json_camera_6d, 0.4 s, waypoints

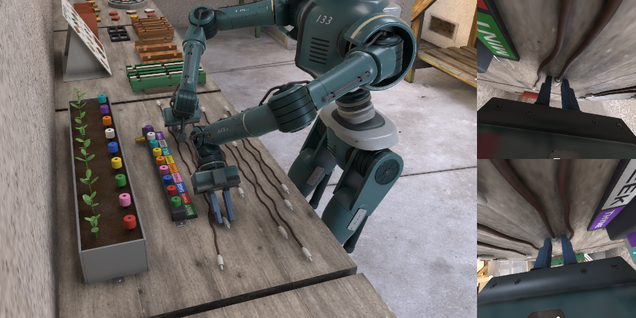R -199 -110 1620, -22 26 94, -95 15 -27, 19. L -33 143 1193, 24 94 -22, 94 -17 30, 19. Base. Camera 744, 0 -86 -51
{"right": {"position": [-0.199, -0.110, 1.620], "rotation": [0.214, 0.952, -0.218, -0.951, 0.152, -0.269], "gripper": 0.019}, "left": {"position": [-0.033, 0.143, 1.193], "rotation": [-0.242, 0.283, 0.928, 0.939, -0.173, 0.297], "gripper": 0.019}, "base": [0.000, 0.000, 0.000]}

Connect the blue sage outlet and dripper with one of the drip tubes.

{"right": {"position": [-0.199, -0.106, 1.622], "rotation": [0.217, 0.951, -0.220, -0.951, 0.155, -0.269], "gripper": 0.000}, "left": {"position": [-0.033, 0.147, 1.195], "rotation": [-0.234, 0.276, 0.932, 0.943, -0.171, 0.287], "gripper": 0.000}, "base": [0.000, 0.000, 0.000]}
